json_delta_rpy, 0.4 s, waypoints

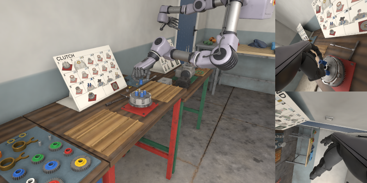R 643 -365 338, -59 -67 -45, 68 -71 17, 96, tips 15 -12 123, 26 105 124, 5 106 125, -16 106 122, -40 102 103. L 328 515 133, -12 15 -98, -45 -89 -8, 4, tips 15 -32 108, 22 -57 110, 5 -45 62, -12 -43 55, -28 -40 51. Base. Camera -267 1234 492, 60 -70 -40, -75 -66 2

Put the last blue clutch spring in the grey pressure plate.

{"right": {"position": {"x": -0.2, "y": 0.0, "z": 0.0}, "thumb": {"thumb_x": 0.0, "thumb_y": 0.1, "thumb_z": 0.0}, "index": {"index_x": 0.0, "index_y": -0.1, "index_z": 0.0}}, "left": {"position": {"x": -0.3, "y": 8.4, "z": -20.2}, "rotation": {"roll": 1.2, "pitch": 0.9, "yaw": 5.0}, "grip": 0.00, "thumb": {"thumb_x": 1.6, "thumb_y": -7.6, "thumb_z": -2.7}, "index": {"index_x": -1.0, "index_y": 7.7, "index_z": -4.7}, "ring": {"ring_x": 0.2, "ring_y": 0.8, "ring_z": 0.6}, "little": {"little_x": 0.2, "little_y": -0.1, "little_z": -0.1}}}
